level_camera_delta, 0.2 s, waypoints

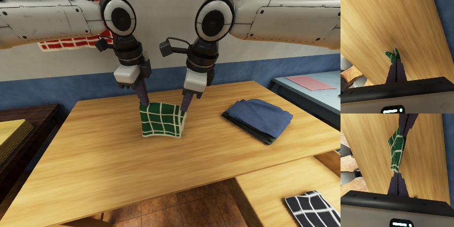R 51 260 325, -11 97 23, 21 -20 96, 2. L -97 260 356, 4 98 20, 21 -20 96, 2. Base. Head 0 42. Camera 1287, 0 67 74, 100 0 0

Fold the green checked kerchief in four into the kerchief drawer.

R499500504502493500498 L497500494501493500499 B500500500
